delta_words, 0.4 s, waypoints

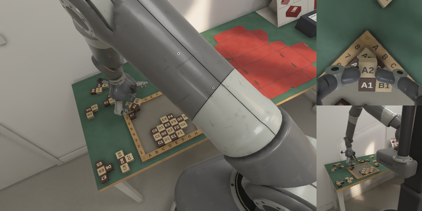R -213 708 486, 1 100 3, 37 -3 93, 21, tips 0 -26 158, 30 118 163, 0 19 161, -30 124 157. Base. Camera 775, -10 83 55, 99 12 0

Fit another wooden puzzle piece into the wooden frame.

R right 40 down 1 near 98 cw 25 close 15t500507497i500505495m500488494r500504496
